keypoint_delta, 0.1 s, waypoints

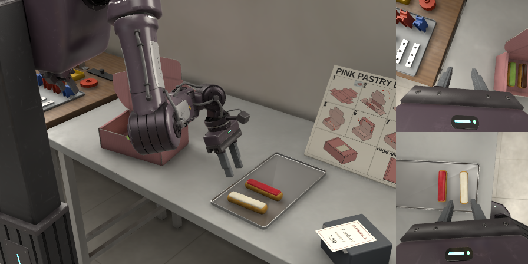R 79 726 1126, 29 94 -19, -53 0 -85, 41. L -463 671 1568, 22 87 44, 89 0 -45, 46. Base. Camera 836, -1 48 88, 100 2 0

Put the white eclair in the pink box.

R517520482501500494495500498 L500500500499501500499500501 B500500499
